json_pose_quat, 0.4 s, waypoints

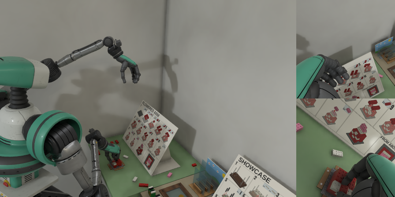R 420 -144 39, 2 1 -100, 87 -50 2, 3, tips 15 34 124, 16 60 125, 7 45 63, -10 43 56, -22 42 51. L 509 -197 500, -27 -22 -94, -82 57 10, 45, tips 15 -17 124, 21 -77 125, 4 -77 125, -13 -77 122, -28 -80 109. Base. Camera -427 -862 878, 79 47 -38, 52 -85 3
{"right": {"position": [0.420, -0.144, 0.039], "rotation": [0.002, 0.866, 0.499, 0.013], "gripper": 0.003, "thumb": [0.015, 0.034, 0.124], "index": [0.016, 0.060, 0.125], "middle": [0.007, 0.045, 0.063], "ring": [-0.010, 0.043, 0.056], "little": [-0.022, 0.042, 0.051]}, "left": {"position": [0.509, -0.197, 0.500], "rotation": [0.176, 0.464, -0.868, 0.034], "gripper": 0.045, "thumb": [0.015, -0.017, 0.124], "index": [0.021, -0.077, 0.125], "middle": [0.004, -0.077, 0.125], "ring": [-0.013, -0.077, 0.122], "little": [-0.028, -0.080, 0.109]}, "base": [0.000, 0.000, 0.000]}

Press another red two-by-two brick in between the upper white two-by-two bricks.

{"right": {"position": [0.422, -0.145, 0.037], "rotation": [0.000, 0.866, 0.500, 0.010], "gripper": 0.000, "thumb": [0.014, 0.043, 0.122], "index": [0.018, 0.049, 0.121], "little": [-0.022, 0.041, 0.051]}, "left": {"index": [0.021, -0.078, 0.125], "little": [-0.028, -0.079, 0.109]}}
